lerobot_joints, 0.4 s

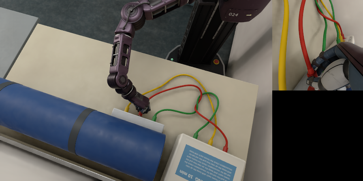R joints 65 69 -74 67 129 -60 -116, 527 -389 62, 48 -2 -88, 5 100 0, 9, tips 15 28 105, 22 51 106, 6 50 105, -8 36 47, -18 35 42. Torso joints 653. Base. Camera 699 -355 898, -30 -7 -95, -9 99 -5
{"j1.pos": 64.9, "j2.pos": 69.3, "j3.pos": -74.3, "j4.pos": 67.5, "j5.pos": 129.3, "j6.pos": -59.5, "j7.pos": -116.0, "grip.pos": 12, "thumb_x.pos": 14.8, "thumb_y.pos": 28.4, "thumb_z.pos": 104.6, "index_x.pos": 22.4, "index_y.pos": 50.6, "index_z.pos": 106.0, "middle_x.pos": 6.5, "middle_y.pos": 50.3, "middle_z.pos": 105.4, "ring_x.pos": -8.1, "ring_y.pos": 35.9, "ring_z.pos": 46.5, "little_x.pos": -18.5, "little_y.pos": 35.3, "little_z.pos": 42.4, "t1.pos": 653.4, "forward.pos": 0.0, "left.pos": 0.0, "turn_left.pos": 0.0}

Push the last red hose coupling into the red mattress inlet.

{"j1.pos": 67.9, "j2.pos": 67.5, "j3.pos": -76.1, "j4.pos": 66.7, "j5.pos": 122.7, "j6.pos": -59.5, "j7.pos": -112.3, "grip.pos": 0, "thumb_x.pos": 16.8, "thumb_y.pos": 58.4, "thumb_z.pos": 89.6, "index_x.pos": 16.7, "index_y.pos": 33.0, "index_z.pos": 99.1, "middle_x.pos": 4.7, "middle_y.pos": 36.0, "middle_z.pos": 98.3, "ring_x.pos": -8.2, "ring_y.pos": 35.6, "ring_z.pos": 46.6, "little_x.pos": -18.0, "little_y.pos": 34.5, "little_z.pos": 42.9, "t1.pos": 653.3, "forward.pos": 0.1, "left.pos": -0.1, "turn_left.pos": 0.0}
